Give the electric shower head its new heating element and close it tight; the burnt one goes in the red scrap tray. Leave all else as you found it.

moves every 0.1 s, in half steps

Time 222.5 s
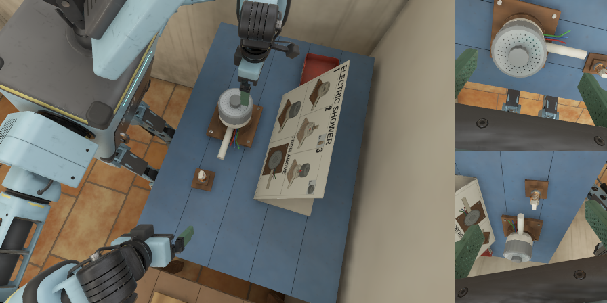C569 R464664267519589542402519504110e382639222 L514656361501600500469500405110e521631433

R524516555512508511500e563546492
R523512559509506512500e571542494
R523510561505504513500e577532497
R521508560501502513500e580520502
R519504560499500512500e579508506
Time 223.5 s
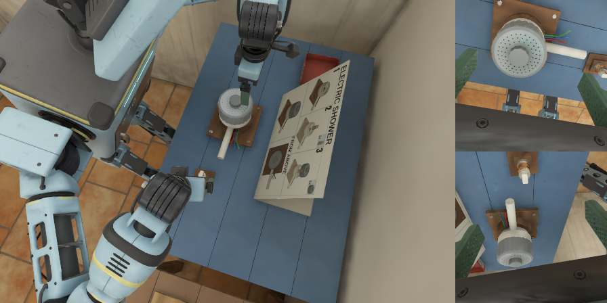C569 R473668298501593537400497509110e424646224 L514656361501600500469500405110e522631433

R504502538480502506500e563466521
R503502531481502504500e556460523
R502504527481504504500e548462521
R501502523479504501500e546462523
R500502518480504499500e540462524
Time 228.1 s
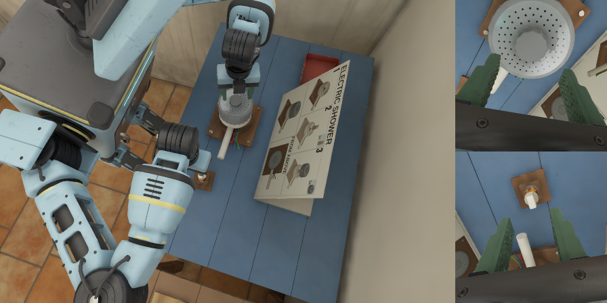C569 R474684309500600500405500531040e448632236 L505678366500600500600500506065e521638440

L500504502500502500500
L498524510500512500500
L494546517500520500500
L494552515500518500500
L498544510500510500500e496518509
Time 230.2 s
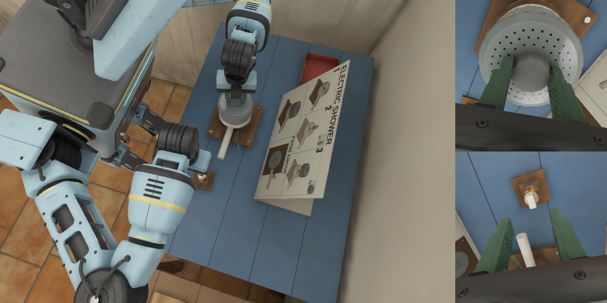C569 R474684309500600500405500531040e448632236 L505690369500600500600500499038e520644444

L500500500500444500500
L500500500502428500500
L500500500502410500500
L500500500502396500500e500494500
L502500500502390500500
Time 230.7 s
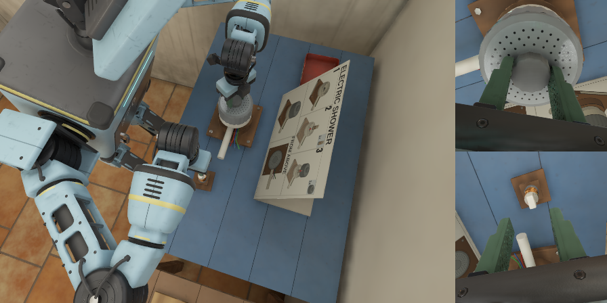C569 R474684309500600500405500531040e448632236 L504689369500600500571500571038e520644444

L502500500502390500500
L502500500502390500500
L502500500502390500500e500494498
L503500503504390501500
L503500503504390501500
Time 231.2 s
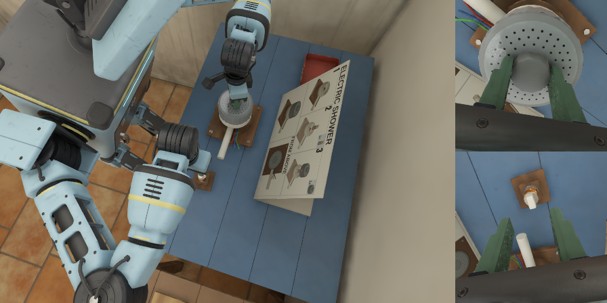C569 R474684309500600500405500531040e448632236 L504689368500600499485501599038e520644444

L503500503504390501500
L503500503504390501500e501492496
L503500505506390501500
L501500504505390503500
L501500504505390503500
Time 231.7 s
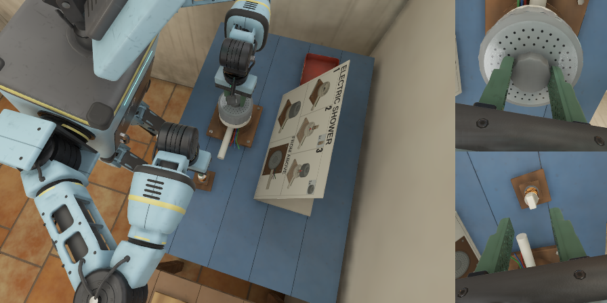C569 R474684309500600500405500531040e448632236 L505689368502600498404502528038e520644444

L501500506505390503500
L501500506503388505500e500494500
L501500506503390505500
L499500506503390505500
L499500506501388504500
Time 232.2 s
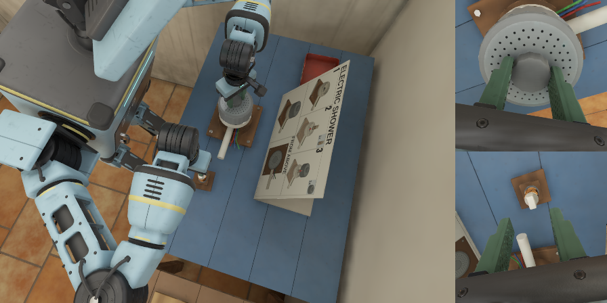C569 R474684308500600500405500531040e448632236 L505689368502600500428501431038e520643443

L499500506499390504500e499496506
L497500503499390504500
L497500503499390504500
L497500503500390502500
L497500503500390502500e499496506
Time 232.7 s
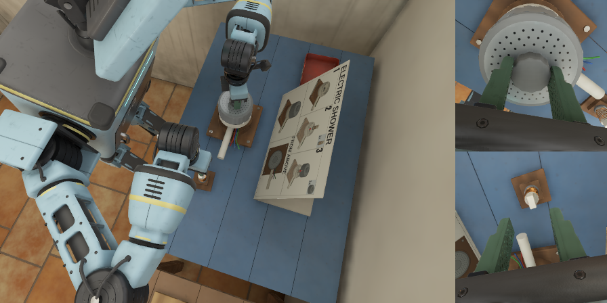C569 R474684309500600500405500531040e448632236 L505689368501600501523500403038e520643443

L497500503500390502500
L498500501500390500500
L498500501500398500500
L498500501500436500500
L498500500500478500500
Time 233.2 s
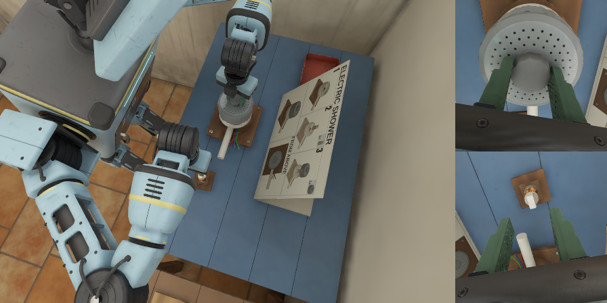C569 R474684309500600500405500531040e448632236 L505689369500600500586500449038e520642444

hold
hold
L498500500500500500513
hold
hold
hold
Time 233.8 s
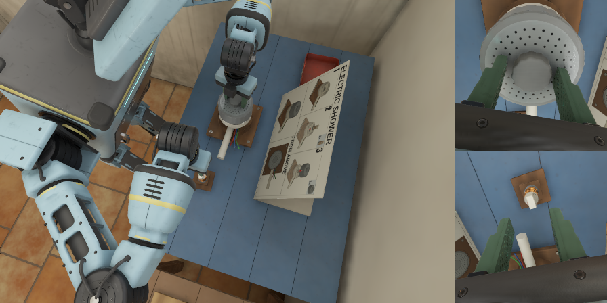C569 R474684309500600500405500531040e448632236 L504689369500600500586500449051e520642444

L502500500500508500500
L500500500500546500500e500494502
L500500500500588500500
L500500500500606500500
L500500500500608502500
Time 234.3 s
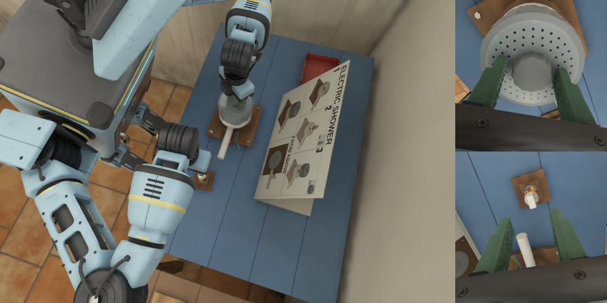C569 R474684309500600500405500531040e448632236 L505689369500600500547500412051e520642444

L500500500498610501500
L500500500498610500500e500498502
L500500500498610500500
L500500500500610500500
L500500500500610500500
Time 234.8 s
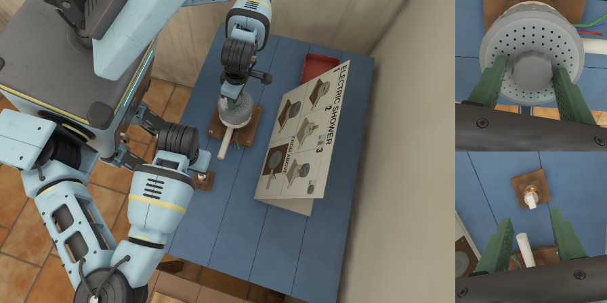C569 R474684309500600500405500531040e448632236 L504689369500600500457500410051e520643444

L500500500498610500500e500498500
L502500500498610500500
L500500500500610500500
L500500500500610500500
L500500500498610500500e500498502
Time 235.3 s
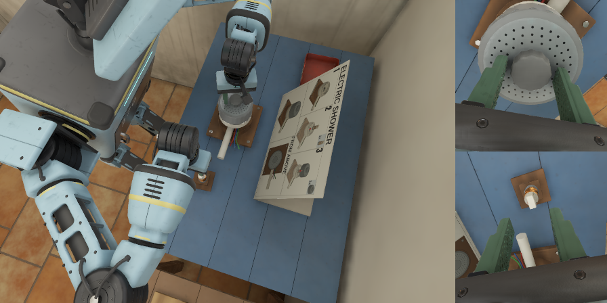C569 R474684309500600500405500531040e448632236 L505689369500600500400500502051e520644444

L500500500498608500500
L500500500500610500500
L500500500500612500500
L500500500498610500500
L500500500498610500500e500496502
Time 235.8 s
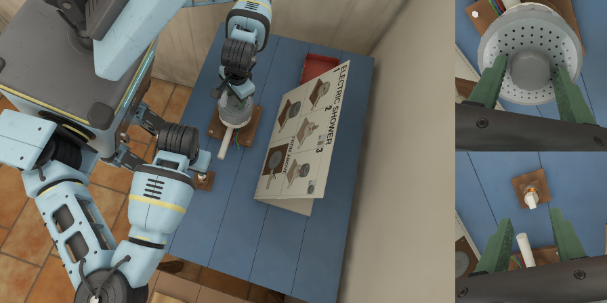C569 R474684309500600500405500531040e448632236 L505689368500600500451500587051e520644444

L500500500500610500500
L500500500500610500500
L500500500498610500500
L500500500498608500500
L500500502500610500500e500496502
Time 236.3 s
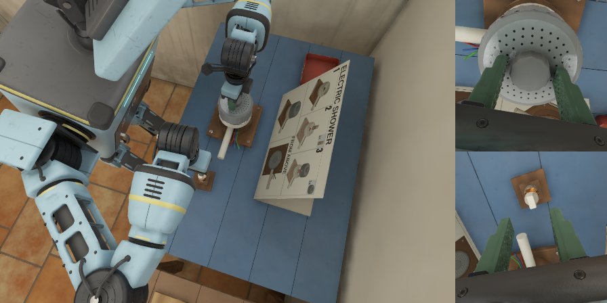C569 R474684309500600500405500531040e448632236 L505689369500600500550500587051e520645444

L500500500500610500500
L500500500498610501500
L500502500498610501500
L500500500498602500500
L500498500500564500500
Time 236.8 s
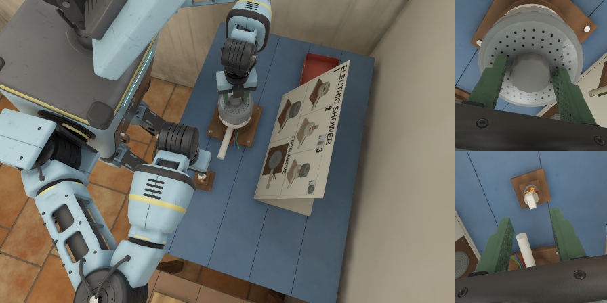C569 R474684309500600500405500531040e448632236 L505689369500600500600500503051e520645444

L500498500500524500500
hold
L500500500500498500460
L500500500500498500460
L500500500500500500460
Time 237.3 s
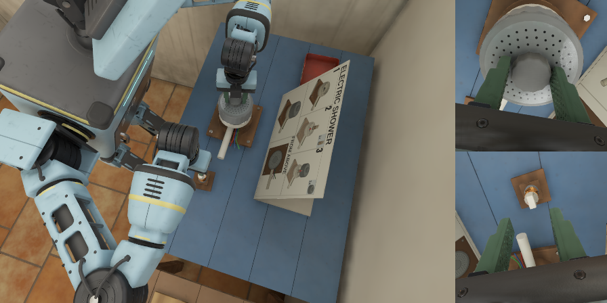C569 R474684309500600500405500531040e448632236 L505689369500600500600500493039e520645444

L500500500500500500461
L500500500500492500500e500492498
L500500500500454500500e500492498
L500498500500412500500
L500498500502394500500
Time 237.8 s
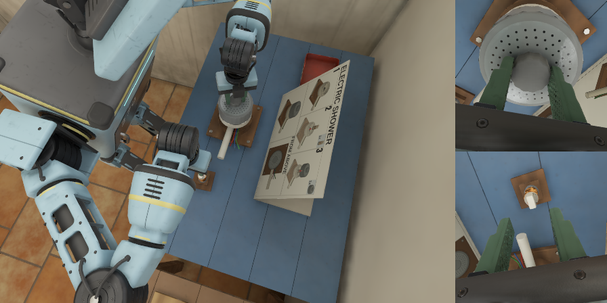C569 R474684309500600500405500531040e448632236 L505689369500600500596500527038e520644444

L500498500502390500500
L502496500502390500500e500492500
L502496500502390500500
L502496500502390500500
L502496500502390499500
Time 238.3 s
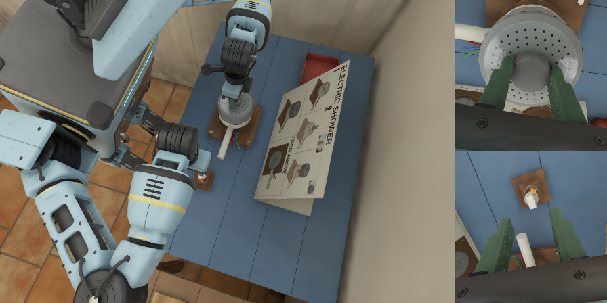C569 R474684309500600500405500531040e448632236 L504689368500600499526501596038e520644444

L503496503502390499500e500490498
L503496503504390501500
L503496503504388501500
L503496503504388501500
L503496505506392501500e501490496
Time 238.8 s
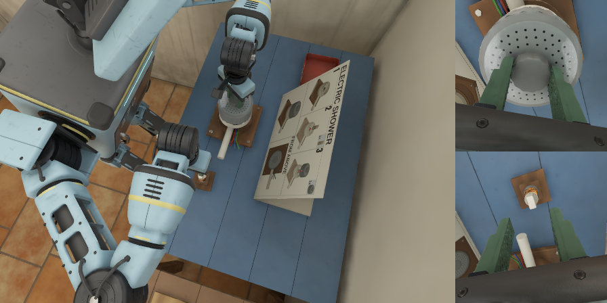C569 R474684309500600500405500531040e448632236 L504688368500600498430502571038e520644444

L503496505506392501500
L501496504505390503500
L501496506505388503500
L501496506505390505500e502490500
L501496506503390505500
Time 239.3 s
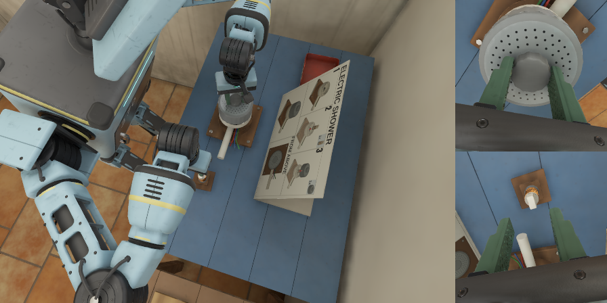C569 R474684308500600500405500531040e448632236 L505688368502600499403502476038e520642444

L499496506503390505500
L499496506501390504500
L499496506501390504500e499494504
L497496503501390504500
L497496503499390504500
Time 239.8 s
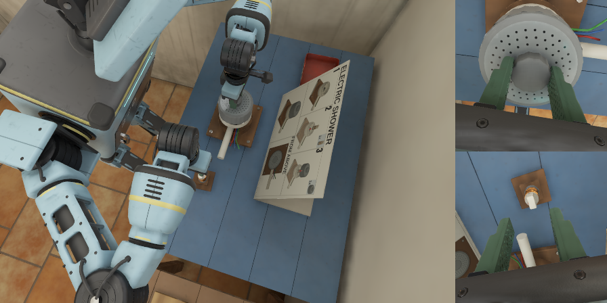C569 R474684309500600500405500531040e448632236 L505688368501600500472501404038e520641443

L497496503500390502500
L497496503500390502500e499492506
L497496503500390502500
L498496501500390500500
L498496501500398500500
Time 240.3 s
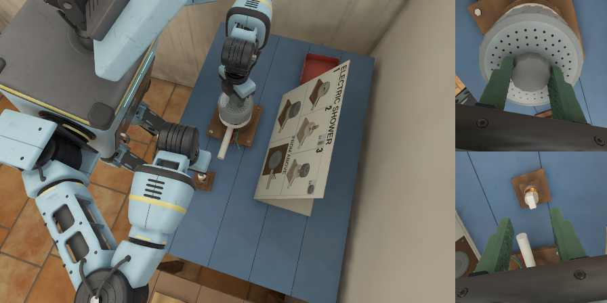C569 R474684309500600500405500531040e448632236 L505688369500600500569500427038e520641444

L498496501500436500500
hold
hold
hold
L500500500500500500500
hold
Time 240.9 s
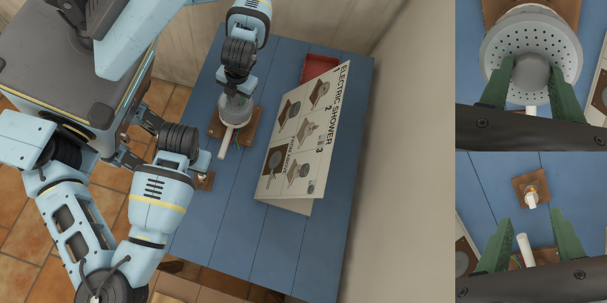C569 R474684309500600500405500531040e448632236 L505688369500600500586500449038e520641444

hold
hold
L500500500500500500513
hold
hold
hold
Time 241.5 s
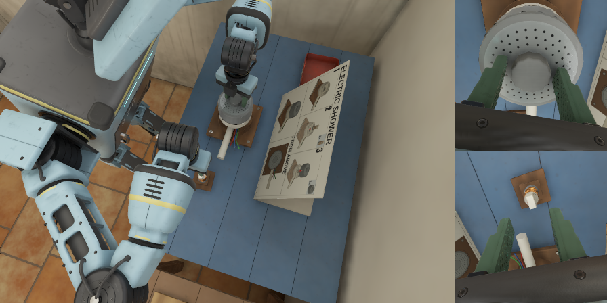C569 R474684309500600500405500531040e448632236 L505688369500600500586500449051e520641444

L500500500500518500500
L498498500500558500500
L498498500500594500500
L500500500500608500500
L500502500500610502500e500500500
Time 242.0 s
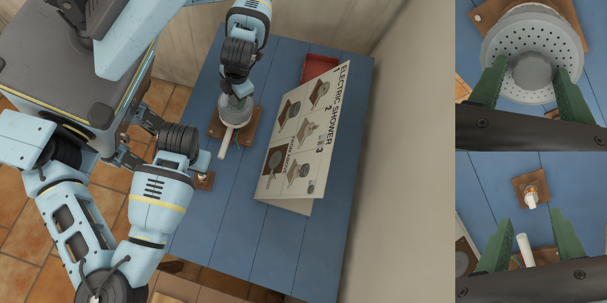C569 R474684309500600500405500531040e448632236 L505688369500600500542500409051e520642444

L500502500500608502500
L500500500498592500500
L500500500498550500500
hold
hold
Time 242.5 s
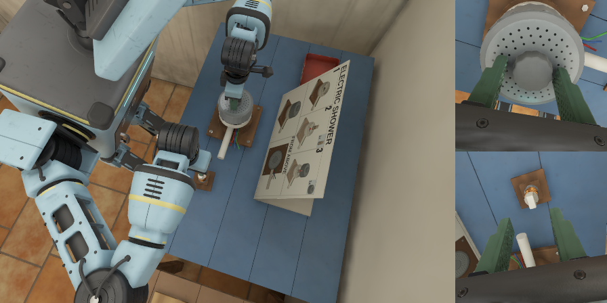C569 R474684309500600500405500531040e448632236 L505688369500600500480500402051e520642444

L500500500500500500460
L500500500500500500460
L500500500500498500460
L500500502502498500490
L500500502502484500490
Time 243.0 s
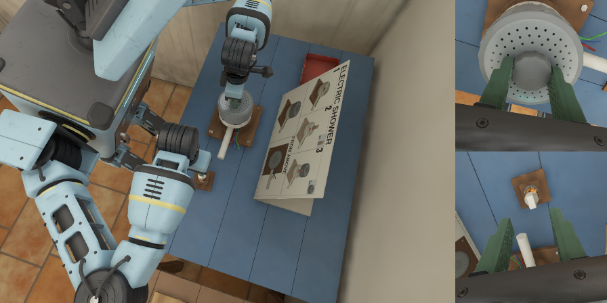C569 R474684309500600500405500531040e448632236 L505688368500600499482499402038e520642444

L500500502502442500490
L500498502502404500500e500492500
L500498502504392501500
L500498502504392501500
L500496502504392501500
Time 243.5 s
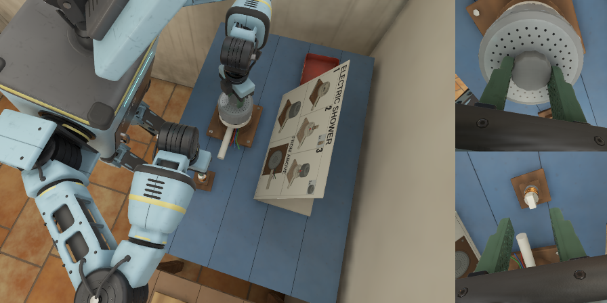C569 R474684309500600500405500531040e448632236 L505688368501600499565499424038e520642444

L500496502504408501500
L500498502503450503500e500490498
hold
L500498502502498500500
hold
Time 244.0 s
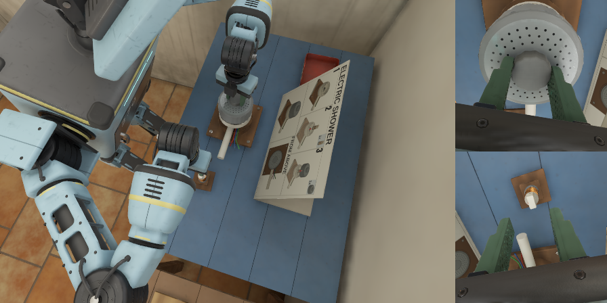C569 R474684309500600500405500531040e448632236 L505688368500600499587500450038e520640444

hold
L500480502
L500458502502502500500
L501434506502504500500
L505424515500510500500e493446513
